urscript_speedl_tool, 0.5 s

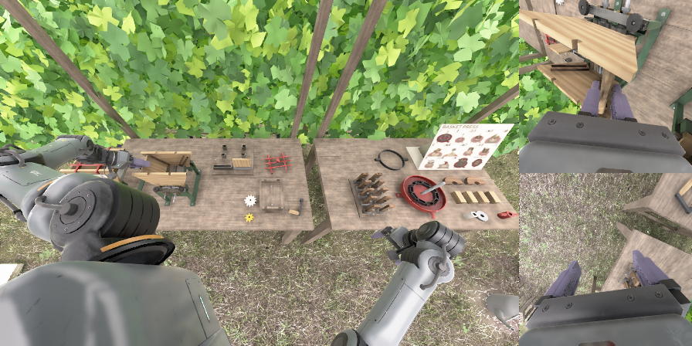R 465 681 75, 0 100 0, -54 0 84, 94. L -571 731 465, 56 79 26, -82 58 0, 24. Base. Head 57 60. Camera 983, 0 87 50, 100 0 0

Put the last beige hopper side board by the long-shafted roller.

speedl(in_tool([0.000, 0.000, 0.000, 0.00, 0.00, 0.00]), a=5) # right
rq_move(0) # right
speedl(in_tool([-0.003, -0.011, -0.059, 0.00, 0.00, 0.00]), a=5) # left
rq_move(190) # left
set_base([0.000, 0.000, 0.000])
set_head([0.00, 0.00])
